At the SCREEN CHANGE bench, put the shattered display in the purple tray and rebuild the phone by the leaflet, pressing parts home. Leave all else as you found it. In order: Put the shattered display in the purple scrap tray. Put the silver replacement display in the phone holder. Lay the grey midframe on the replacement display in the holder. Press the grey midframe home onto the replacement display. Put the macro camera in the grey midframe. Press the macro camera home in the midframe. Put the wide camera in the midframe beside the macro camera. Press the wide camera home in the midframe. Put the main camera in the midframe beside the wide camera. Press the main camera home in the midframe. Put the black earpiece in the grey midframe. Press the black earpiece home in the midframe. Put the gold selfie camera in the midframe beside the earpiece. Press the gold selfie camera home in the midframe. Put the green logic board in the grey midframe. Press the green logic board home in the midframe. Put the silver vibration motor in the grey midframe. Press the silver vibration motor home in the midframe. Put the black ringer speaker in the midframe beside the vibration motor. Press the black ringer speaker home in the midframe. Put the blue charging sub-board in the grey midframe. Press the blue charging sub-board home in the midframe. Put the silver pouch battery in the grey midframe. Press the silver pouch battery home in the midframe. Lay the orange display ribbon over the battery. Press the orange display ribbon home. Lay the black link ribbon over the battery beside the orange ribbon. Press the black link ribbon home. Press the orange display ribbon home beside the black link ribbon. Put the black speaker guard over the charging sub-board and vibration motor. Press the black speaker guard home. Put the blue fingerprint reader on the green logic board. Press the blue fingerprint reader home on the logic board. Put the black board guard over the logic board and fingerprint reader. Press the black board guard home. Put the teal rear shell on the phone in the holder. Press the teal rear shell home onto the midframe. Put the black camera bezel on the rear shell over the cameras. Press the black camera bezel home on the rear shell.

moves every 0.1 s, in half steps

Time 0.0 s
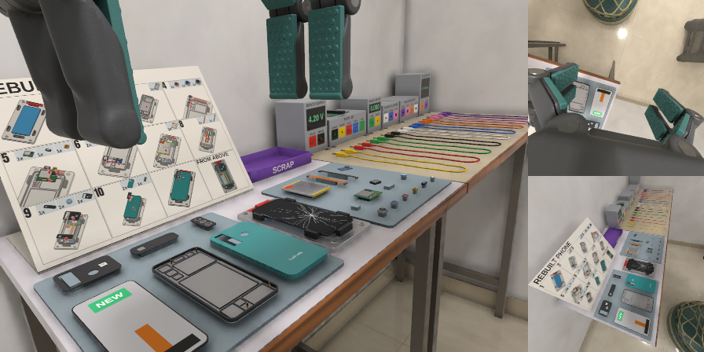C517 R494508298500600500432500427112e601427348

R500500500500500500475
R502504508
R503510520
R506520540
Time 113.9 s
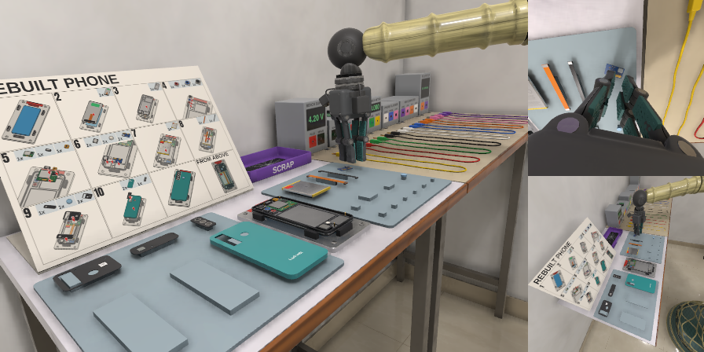C517 R547557462503600493592500538015e658492422

R500514500
R498506498500500500500
R498502498
R500500498
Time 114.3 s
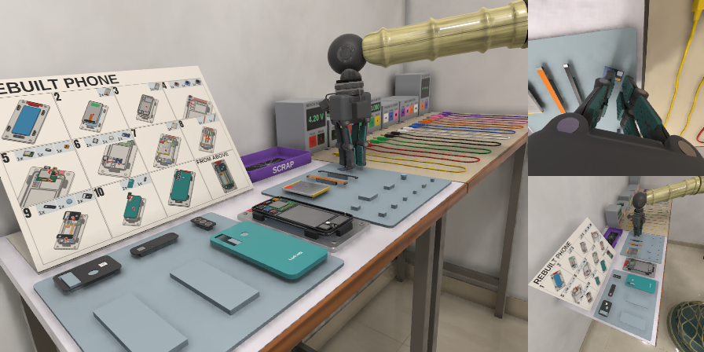C517 R547560463503600494592500538015e658493423

hold
hold
R498502500
R498506500
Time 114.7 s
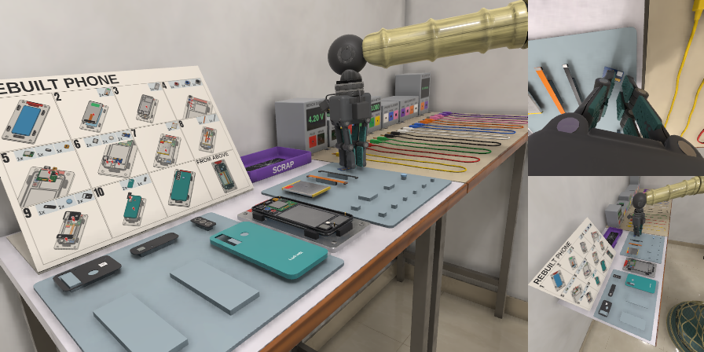C517 R547560463503600494592500538015e658493423

R498508500
R498506498
R498504498
hold
hold
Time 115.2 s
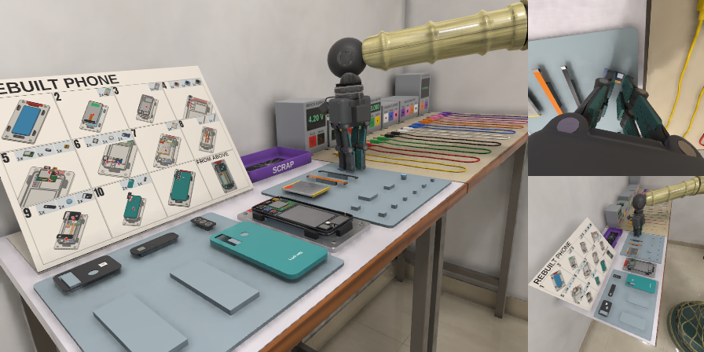C517 R547562463503600494592500538015e657493423

R500502500500500500493
hold
hold
hold
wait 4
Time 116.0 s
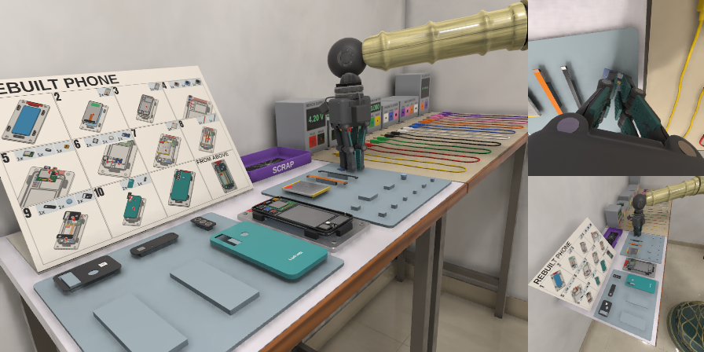C517 R547562463503600494592500538008e657493423

R500488498
R500474496
R493460480500506500500
R485456465500514500500
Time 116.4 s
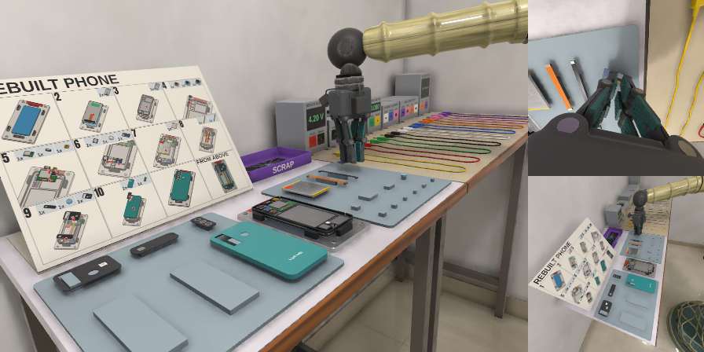C517 R546556460502600493594500535008e658491422

R484468461500534498500e498482492
R486486461500554498500e500486494
R482498453500564500500e502484492
R478498443500568500500e502478490
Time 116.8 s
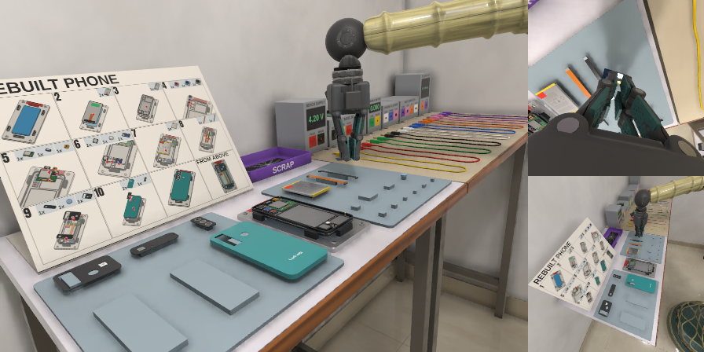C517 R543553450500600493600500494008e658487420

R477498437500568500500
R477498437500566502500
R477500437498566500500
R477500437498566500500e491472486
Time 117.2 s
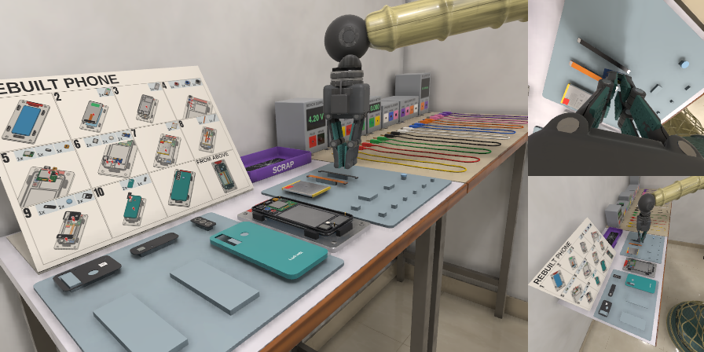C517 R538553436497600494584500446008e657480417

R477498437500566500500e491472486
R477498437500566500500e487466481
R475498437500566500500e483462479
R475498437500566500500
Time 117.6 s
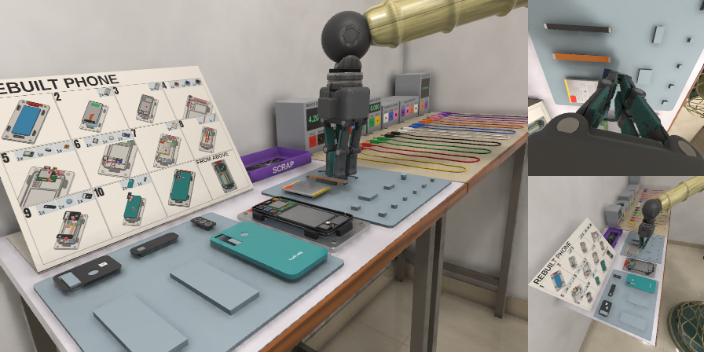C517 R532553423494600497547500412008e654473413

R477498437498566500500
R479498437498566500500
R477500437500566500500e469454469
R475500435500566500500e465452467
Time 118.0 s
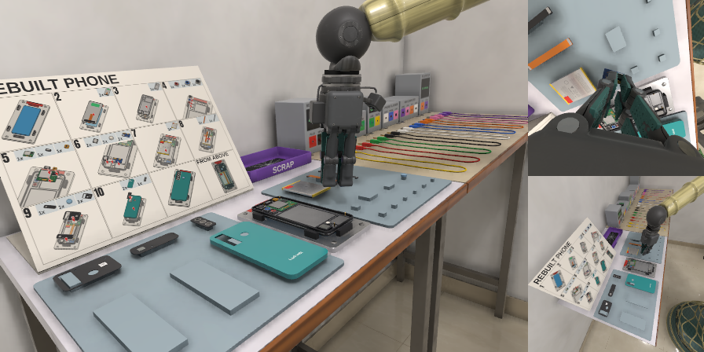C517 R527553408494600500498500400008e647462406

R477500437500568500500e462448458
R478498441500566500500e460448454
R480498447500566500500e460450452
R484500457500564500500e462452454
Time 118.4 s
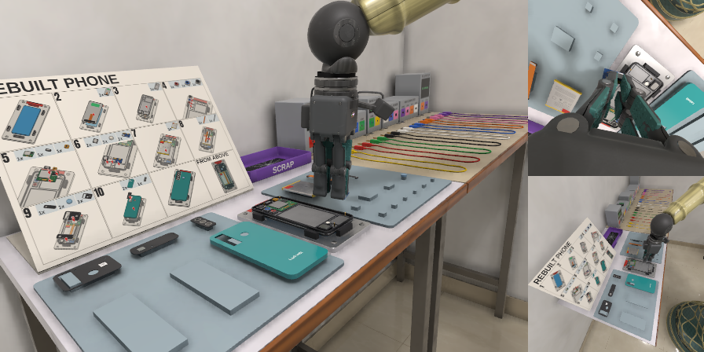C517 R523552396494600504450501413008e639450396

R487502463498554500500
R489504470498540500500
R489506474500522500500
R489510474
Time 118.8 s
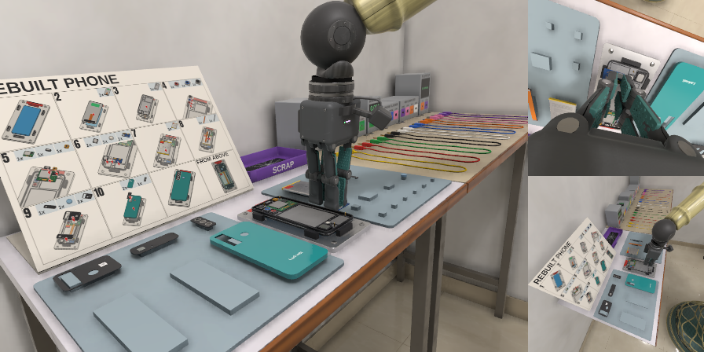C517 R520554390496600505430500429008e632443388

R493512482
R498510494
R500506498
R500504498
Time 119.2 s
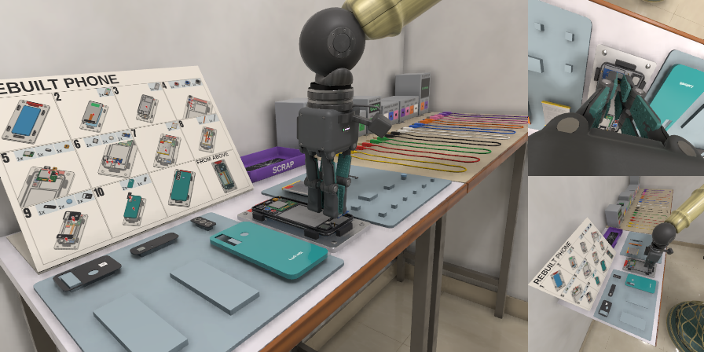C517 R520556388496600505430500429008e630443387

hold
hold
hold
R500502500
R500504500
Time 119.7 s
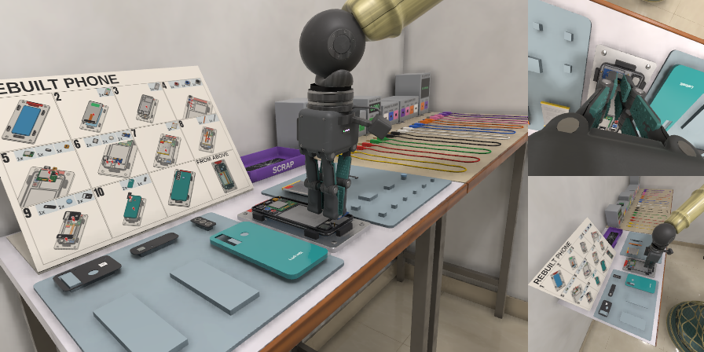C517 R520556388496600505430500428008e629443388

R502504500
R502504500
hold
R498500498500500500504
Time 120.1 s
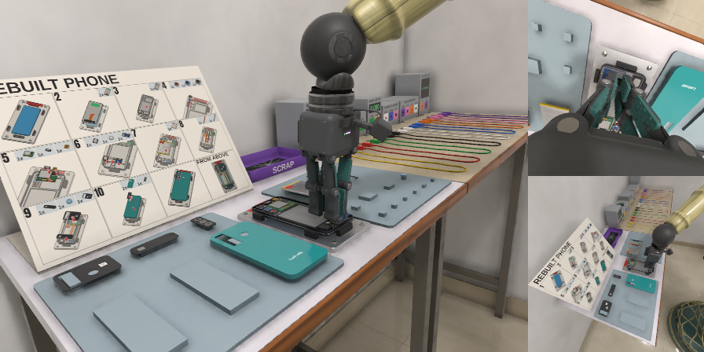C517 R520557388496600505430500428008e629443388

hold
R500498500
hold
hold
hold
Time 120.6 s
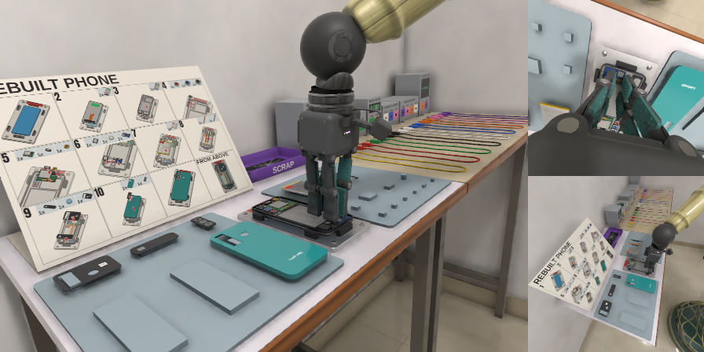C517 R520557388496600505430500428013e629443388

R502496504504500504500e510498498
R504494512508500508500e520494495
R505494514510502510500e520490491
R503496514510500510500e516488489
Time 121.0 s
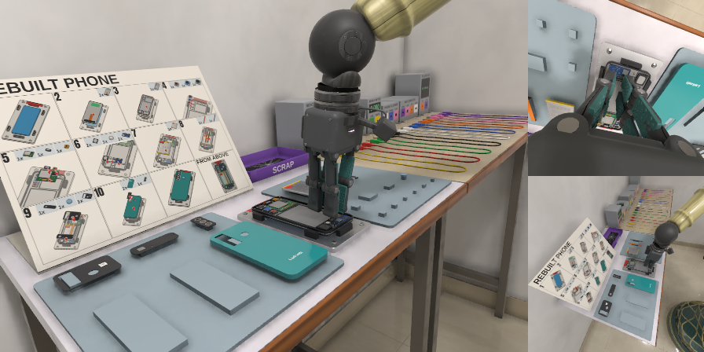C517 R521556390490599509430500429013e633442387

R502498508508500506500e510492492
Re502498498
R500500500
R500500500500500500487
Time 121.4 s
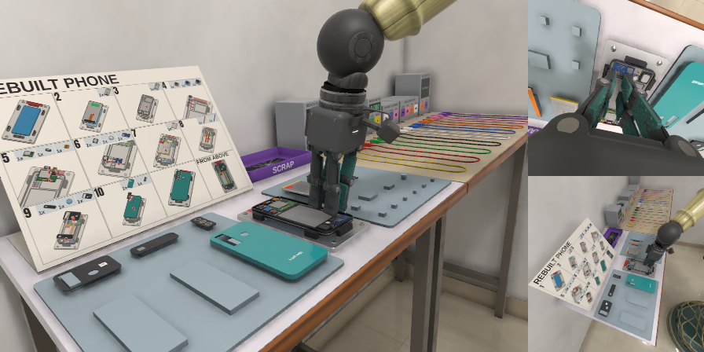C517 R521556391488598512430500429013e634441386

hold
hold
hold
hold
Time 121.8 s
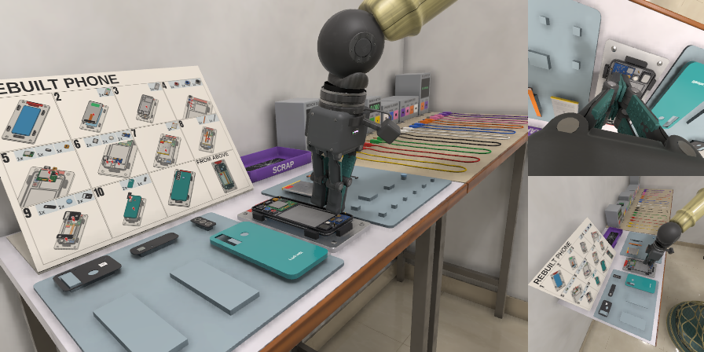C517 R521556391488598512430500429000e634441386

R498508498
R498516500
R500520500502500502500
R500520500
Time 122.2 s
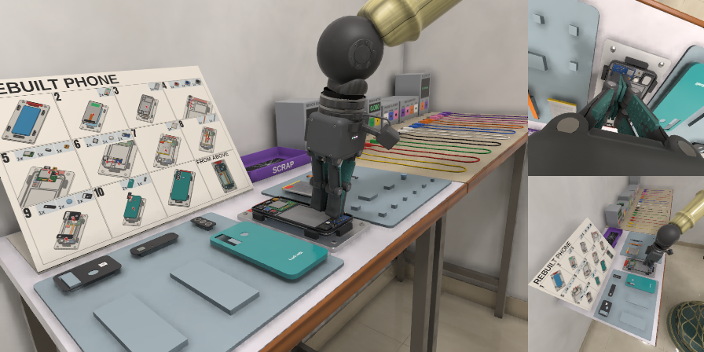C517 R521558391487598513430500429000e633441386

R500526500504500502500
R498530502
R500530502
hold
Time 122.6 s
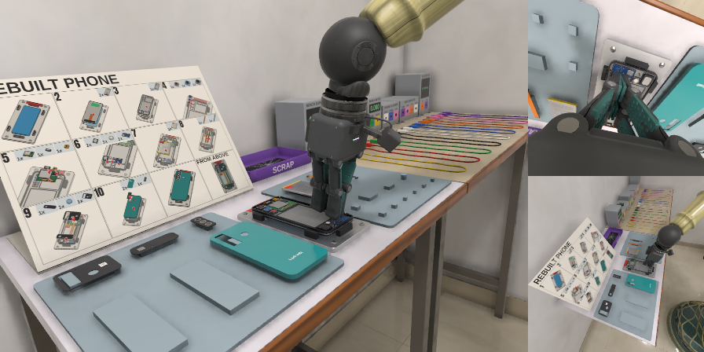C517 R521558391486598514430500429000e632440385

R500530502502500502500
hold
hold
R500518500500500500500
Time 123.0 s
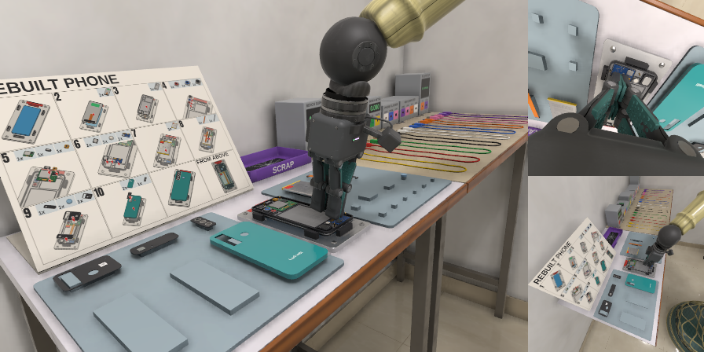C517 R521558391486598514430500429000e632440385

R500504504498500498500
R499484520496500496500e509510514
R496464540496500496500e515516521
R493472568492500494500e507528532
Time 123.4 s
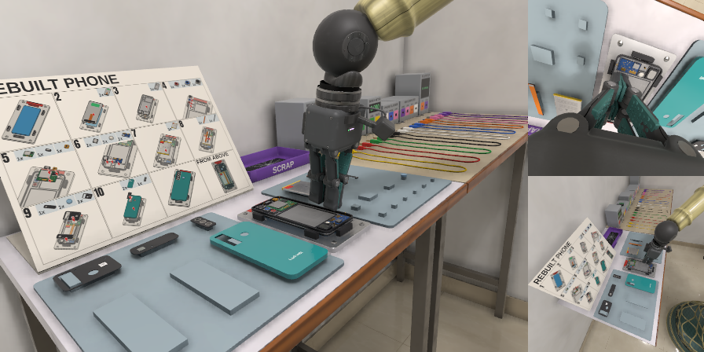C517 R521554396489599511430500429000e634443388

R488490590490500490540e490540544
R486502602490500490540e480546545
R488506600490500490540e476544539
R490506586492500492540e475540533
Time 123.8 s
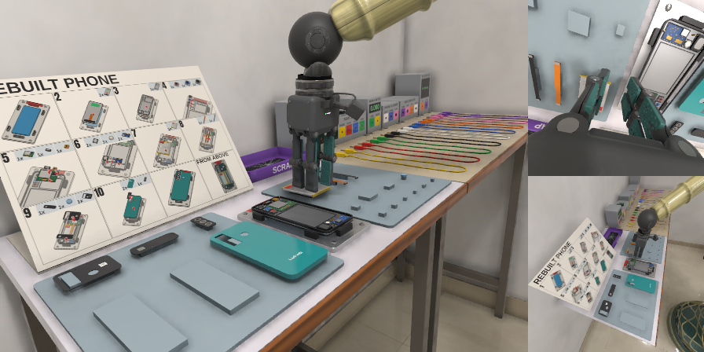C517 R518554417497600503430500429041e631452397

R491510570494500492529e475534527
R494514548496500494500
R497516530
R499514514
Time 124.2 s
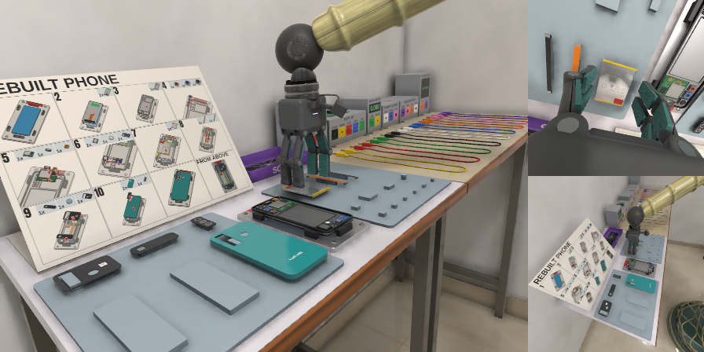C517 R517557429501600499430500429070e626459402

R500510504
R498506498
R498504498
hold
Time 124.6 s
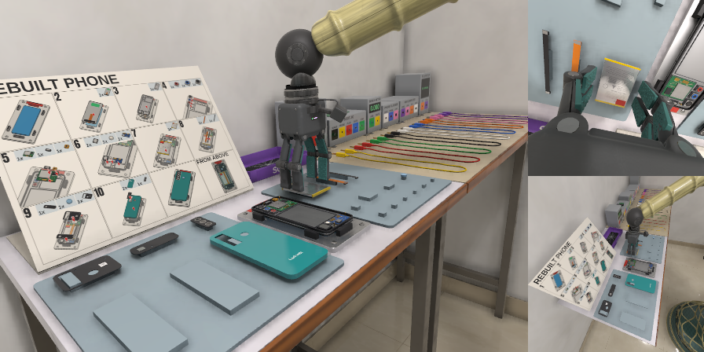C517 R516558429501600500430501429070e626459402

hold
hold
R500504498
R500508498
R500508500
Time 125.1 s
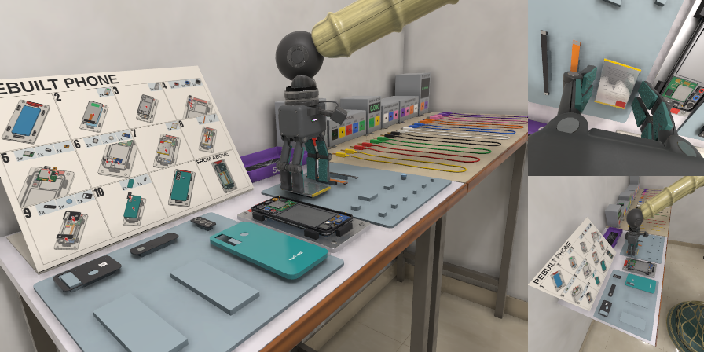C517 R516559429501600500430501429070e625459402

R500506500
R500504498
R500502498
hold
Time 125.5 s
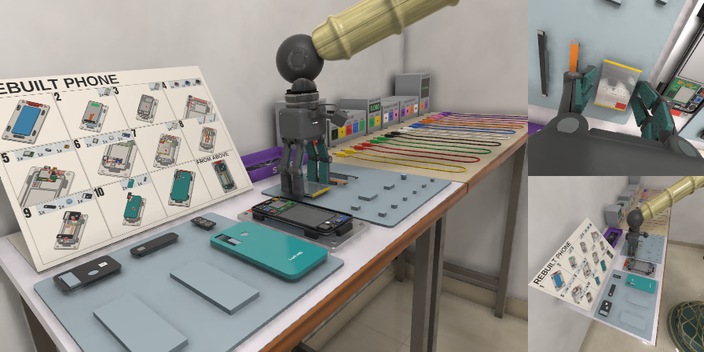C517 R517560429501600500430501429070e625459402

R500500500500500502486
hold
hold
hold
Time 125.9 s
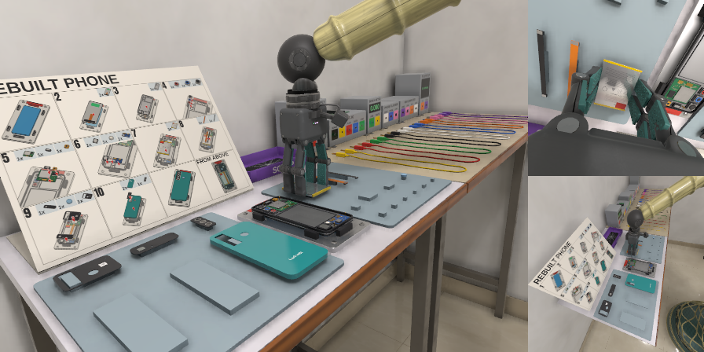C517 R517560429500600500430500429058e626460402

hold
hold
R500484500
R498470494
R494466462
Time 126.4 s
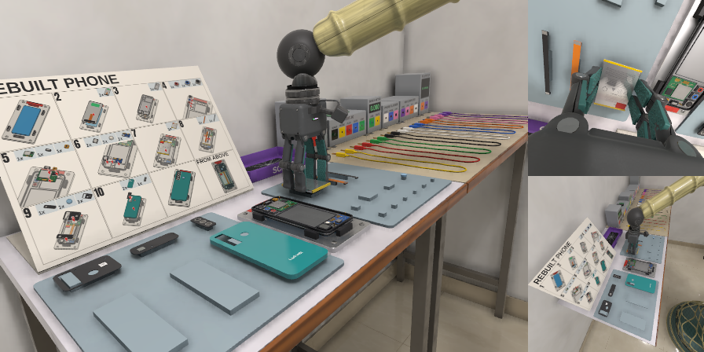C517 R517557429500600500430500429058e626458402

R491470428e501472476
R488482403e495470472
R486492395e489470470
R488500399e485472471
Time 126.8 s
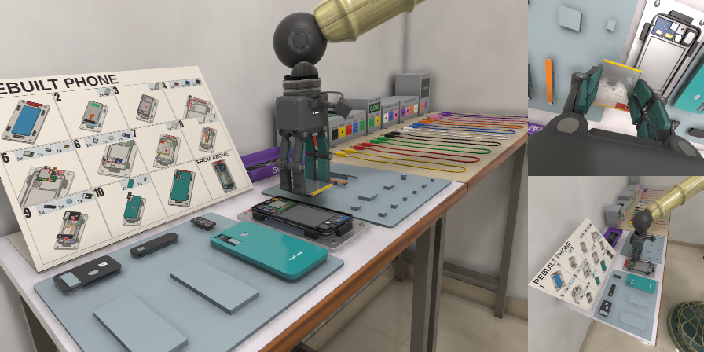C517 R514553410500600500430500429058e625452395

R490502413e485478475
R493506436e487486483
R494512456e488492490
R497512476e490498496
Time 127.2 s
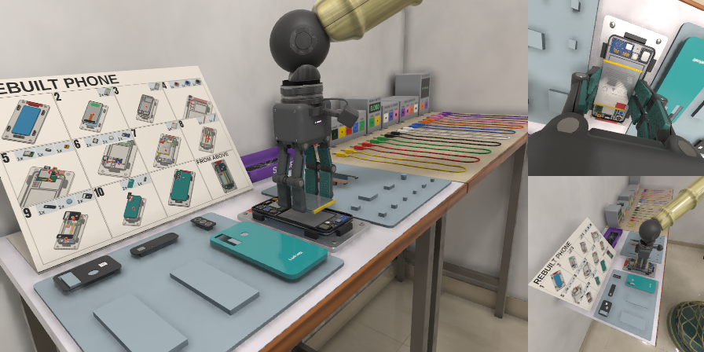C517 R513555395500600500430500429058e622448391

R498510490e496502502
R500506498
R500504500
hold
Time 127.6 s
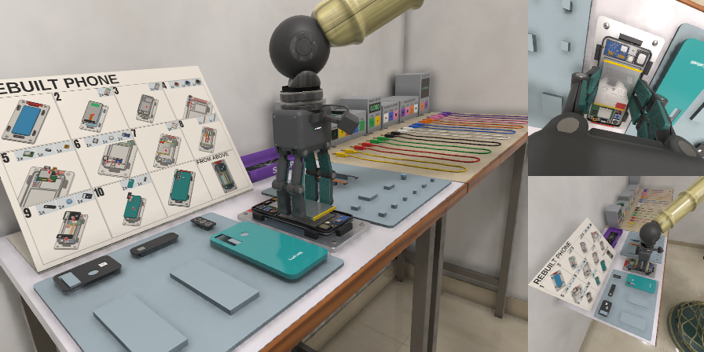C517 R512556394500600500430500429058e622448391

hold
hold
R500504498
R500508498
R500508500
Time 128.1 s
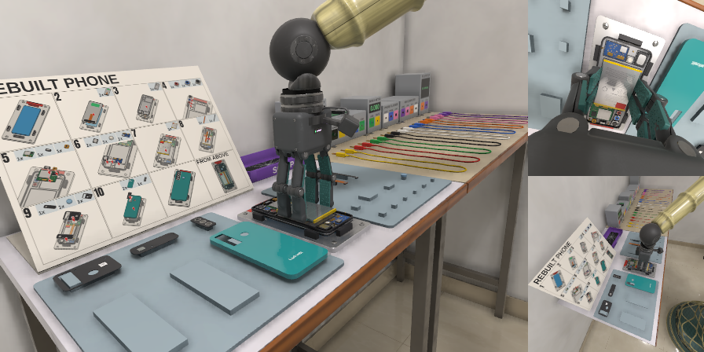C517 R512558393500600500430500429058e621448391

R500504500
hold
hold
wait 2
R500500500500500500505
